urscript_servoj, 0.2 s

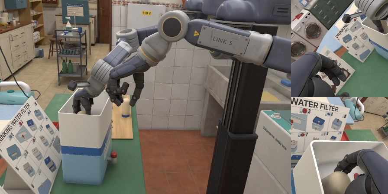R joints -13 75 -94 53 49 -97 122, 545 41 281, 1 0 -100, 61 -79 0, 42, tips 14 17 124, 24 74 126, 6 75 125, -10 41 58, -21 41 52. L joints 98 93 -77 119 98 -63 1, 391 325 470, 0 -1 -100, -94 35 0, 20, tips 15 -30 124, 24 -65 126, 6 -65 126, -10 -40 66, -21 -39 59. Torso joints 821. Base. Camera 418 972 740, -11 -92 -37, -99 10 6
servoj([-0.2355, 1.3169, -1.6384, 0.9276, 0.8471, -1.7010, 2.1284]) # right
rq_move(142) # right
set_thumb([0.014, 0.017, 0.124]) # right
set_index([0.024, 0.074, 0.126]) # right
set_middle([0.006, 0.075, 0.125]) # right
set_ring([-0.010, 0.041, 0.058]) # right
set_little([-0.021, 0.041, 0.052]) # right
servoj([1.7140, 1.6181, -1.3514, 2.0687, 1.7113, -1.0932, 0.0216]) # left
rq_move(203) # left
set_thumb([0.015, -0.030, 0.124]) # left
set_index([0.024, -0.065, 0.126]) # left
set_middle([0.006, -0.065, 0.126]) # left
set_ring([-0.010, -0.040, 0.066]) # left
set_little([-0.021, -0.039, 0.059]) # left
set_torso([0.821])
set_base([0.000, 0.000, 0.0000])

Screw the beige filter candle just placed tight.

servoj([-0.3676, 1.3253, -1.5848, 0.6687, 0.9402, -1.8007, 2.2942]) # right
rq_move(182) # right
set_thumb([0.017, 0.036, 0.121]) # right
set_index([0.022, 0.066, 0.124]) # right
set_middle([0.006, 0.066, 0.122]) # right
set_ring([-0.011, 0.042, 0.057]) # right
servoj([1.7138, 1.6220, -1.3449, 2.0691, 1.7166, -1.0965, 0.0240]) # left
rq_move(202) # left
set_torso([0.819])
set_base([0.000, 0.000, 0.0004])
